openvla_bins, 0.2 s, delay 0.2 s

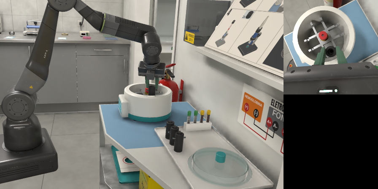R 47 -41 1268, 4 68 74, 98 10 -15, 29. Base. Camera 532, 5 -95 -32

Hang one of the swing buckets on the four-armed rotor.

128 132 129 128 128 128 49 128 128 128
